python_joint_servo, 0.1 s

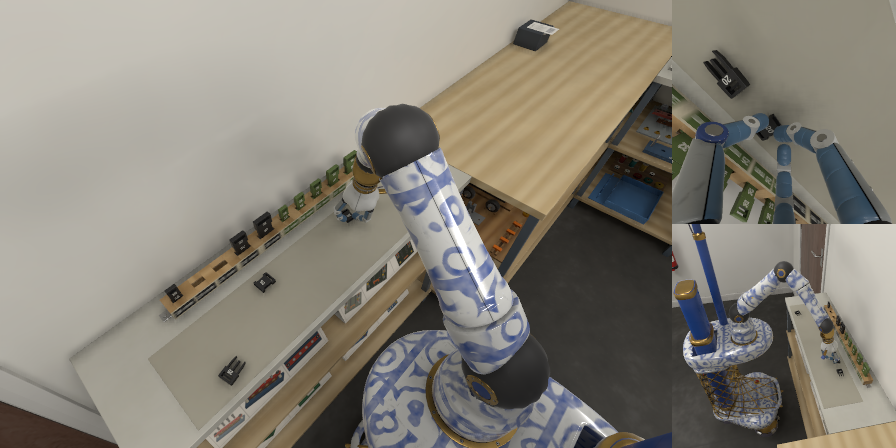R joints 6 42 -28 104 -137 -33 5, 526 -220 30, 21 -3 -98, -39 92 -11, 25, tips 0 -28 146, -1 -4 140, -25 14 147. Torso joints 508. Base. Camera 101 283 793, 45 -45 -77, -73 -69 -2
arm.servo_j([0.100, 0.727, -0.490, 1.814, -2.392, -0.575, 0.094])
arm.gripper.move(0.025)
arm.move_thumb(0.000, -0.028, 0.146)
arm.move_index(-0.001, -0.004, 0.140)
arm.move_middle(-0.025, 0.014, 0.147)
torso.move(0.508)
base.move(0.000, 0.000, 0.000)

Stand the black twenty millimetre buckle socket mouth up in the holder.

arm.servo_j([0.100, 0.731, -0.489, 1.812, -2.389, -0.573, 0.096])
arm.gripper.move(0.024)
arm.move_thumb(0.000, -0.029, 0.147)
arm.move_index(-0.001, -0.003, 0.140)
